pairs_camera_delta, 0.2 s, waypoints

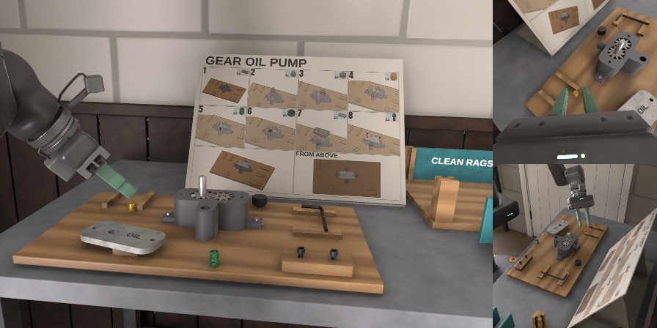R -195 36 648, 54 61 58, 58 23 -78, 27. Camera 272, 3 -96 -27

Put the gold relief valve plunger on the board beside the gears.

position x=+3 y=+5 z=+4
